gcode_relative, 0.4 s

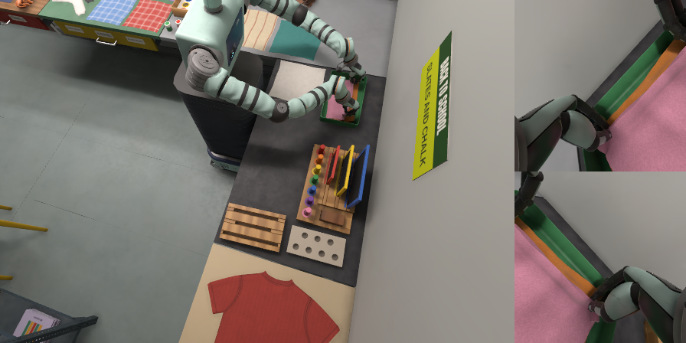R 629 -16 44, 0 0 -100, 100 0 0, 0, tips 14 32 103, 18 42 103, 3 38 105. L 628 175 39, 0 0 -100, -100 0 0, 0, tips 14 -33 103, 17 -45 105, 3 -46 104. Base. Camera 467 -766 1049, -16 32 -93, 96 29 -6

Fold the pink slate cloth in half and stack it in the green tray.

T1 G91 G1 X8.1 Y-0.4 Z-4.5
T2 G91 G1 X7.1 Y0.2 Z-5.7 A0.0 B0.0 C0.0 S0.4
